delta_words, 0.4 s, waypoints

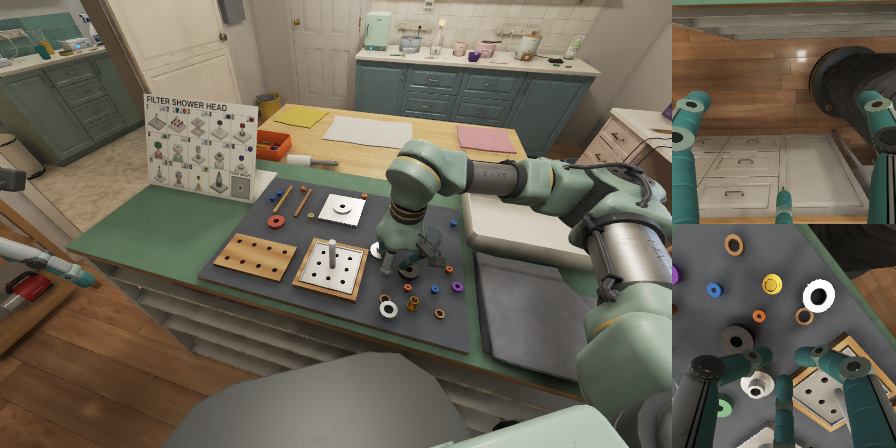R 124 453 332, 0 100 0, -100 0 4, 25, tips 0 -21 146, 18 10 146, -18 10 146. L -421 296 174, 0 100 0, 98 0 22, 142, tips 0 82 147, 71 -41 147, -71 -41 147. Base. Head -13 45. Camera 557, 0 70 71, 100 0 0

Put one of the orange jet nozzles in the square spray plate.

R right 37 down 32 near 12 cw 2 open 2t500500500i501501500m499501500 L right 0 tipaway 0 B500500500
